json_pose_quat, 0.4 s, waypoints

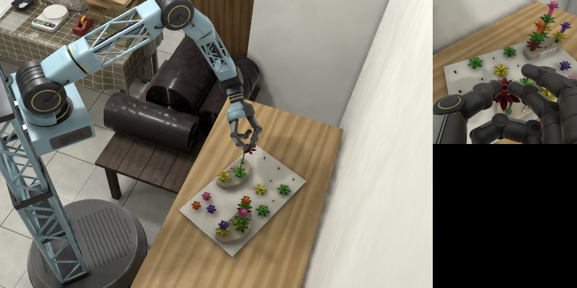R 736 -260 1021, -11 -82 -56, -99 14 -1, 9, tips 0 -17 175, 30 32 178, 0 15 178, -30 -25 119. Base. Camera 29 -1176 2470, 32 53 -79, 88 -47 4
{"arm": {"position": [0.736, -0.260, 1.021], "rotation": [0.351, 0.579, -0.668, 0.309], "gripper": 0.009, "thumb": [0.000, -0.017, 0.175], "index": [0.030, 0.032, 0.178], "middle": [0.000, 0.015, 0.178], "ring": [-0.030, -0.025, 0.119]}, "base": [0.000, 0.000, 0.000]}

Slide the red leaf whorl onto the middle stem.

{"arm": {"position": [0.724, -0.246, 1.019], "rotation": [0.355, 0.575, -0.673, 0.302], "gripper": 0.000, "thumb": [0.000, -0.012, 0.175], "index": [0.030, 0.033, 0.179], "middle": [0.000, 0.008, 0.176], "ring": [-0.030, -0.025, 0.120]}}
